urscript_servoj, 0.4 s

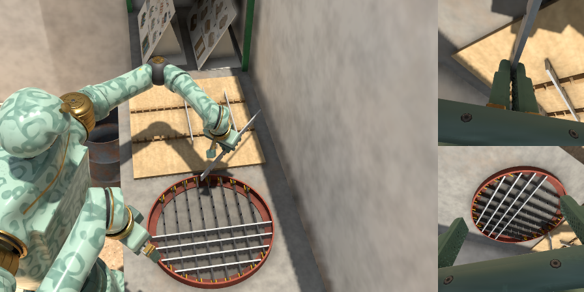R joints 131 47 -84 120 156 -106 49, 370 -129 311, 9 26 -96, -89 45 3, 110. L joints 93 61 -84 107 112 -123 153, 501 381 102, 14 31 -94, -92 40 -1, 5. Torso joints 302. Base. Camera 612 -595 1176, -9 67 -74, 98 17 3
servoj([2.2843, 0.8166, -1.4638, 2.0921, 2.7215, -1.8500, 0.8520]) # right
rq_move(0) # right
servoj([1.6312, 1.0694, -1.4658, 1.8733, 1.9497, -2.1483, 2.6753]) # left
rq_move(244) # left
set_torso([0.302])
set_base([0.000, 0.000, 0.0000])

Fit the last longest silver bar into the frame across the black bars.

servoj([2.2838, 0.8186, -1.4631, 2.0933, 2.7208, -1.8492, 0.8512]) # right
servoj([1.6425, 0.9359, -1.4855, 2.0646, 1.9613, -2.1542, 2.6730]) # left
rq_move(255) # left
set_base([0.000, 0.000, 0.0001])
